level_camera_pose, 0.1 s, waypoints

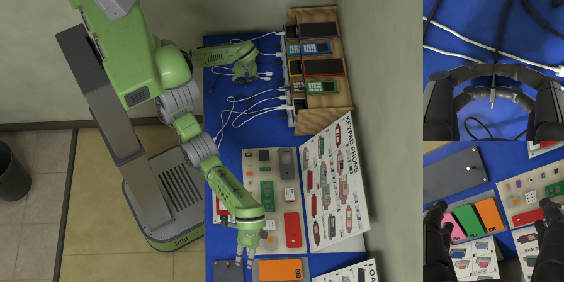R 26 1521 429, 0 100 0, 29 0 96, 126, tips 18 -74 147, 18 74 147, -18 74 147, -18 -74 147. L 32 1720 1199, -2 98 21, 99 0 10, 0, tips 19 7 130, 18 -6 129, -18 -11 130, -18 11 130. Base. Camera 2527, -6 88 46, 100 6 0
R506880357500600500529500596126t500500500i500500500m500500500r500500500 L508930550498598521599500510000t500500500i500500500m500500500r500500500 B500500500

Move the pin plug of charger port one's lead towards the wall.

R506880357500600500528500596126 L508927550498598521599500510000t500498499i500504498m500506497r500494497
